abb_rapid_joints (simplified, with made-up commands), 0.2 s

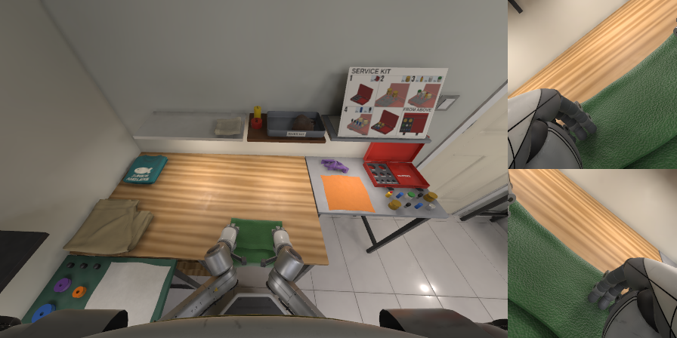R joints -14 12 -44 99 -34 -53 55, 396 -104 20, 7 0 -100, 100 -1 7, 74, tips 11 6 134, 25 96 136, 7 96 135, -11 97 131. L joints -9 17 -50 99 -30 -53 58, 409 93 20, 7 -1 -100, -99 8 -7, 75, tips 11 -6 133, 25 -97 135, 6 -97 135, -12 -98 132. Torso joints 930. Base. Head 0 48. Camera 129 0 848, 67 0 -74, 0 -100 0
T_ROB_R: MoveAbsJ [-14.5,11.6,-43.9,98.9,-34.2,-52.7,55.4], v10, fine, tool0;
T_ROB_R: g_MoveTo 73.8;
T_ROB_R: Set_thumb [11.3,6.2,133.7];
T_ROB_R: Set_index [24.8,96.4,135.5];
T_ROB_R: Set_middle [6.6,96.0,134.7];
T_ROB_R: Set_ring [-11.4,96.8,131.5];
T_ROB_L: MoveAbsJ [-8.5,17.2,-50.0,98.7,-29.8,-53.1,58.4], v10, fine, tool0;
T_ROB_L: g_MoveTo 75.0;
T_ROB_L: Set_thumb [11.3,-5.8,133.2];
T_ROB_L: Set_index [24.5,-96.9,135.4];
T_ROB_L: Set_middle [6.5,-97.0,135.2];
T_ROB_L: Set_ring [-11.5,-97.9,131.8];
Set_torso [930.5];
Set_base [0.0,0.0,0.0];
Set_head [-0.1,48.1];

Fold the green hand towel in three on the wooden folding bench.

T_ROB_R: MoveAbsJ [-14.1,11.5,-43.8,98.3,-34.1,-52.4,55.5], v20, fine, tool0;
T_ROB_R: g_MoveTo 97.5;
T_ROB_R: Set_thumb [9.3,-7.8,132.7];
T_ROB_R: Set_index [24.7,110.4,134.5];
T_ROB_R: Set_middle [6.6,110.0,134.7];
T_ROB_R: Set_ring [-11.4,106.8,131.5];
T_ROB_L: MoveAbsJ [-8.2,17.0,-49.8,98.1,-29.8,-52.8,58.6], v20, fine, tool0;
T_ROB_L: g_MoveTo 98.7;
T_ROB_L: Set_thumb [9.3,9.2,133.2];
T_ROB_L: Set_index [24.5,-106.9,135.4];
T_ROB_L: Set_middle [6.5,-112.0,135.2];
T_ROB_L: Set_ring [-11.5,-107.9,130.8];
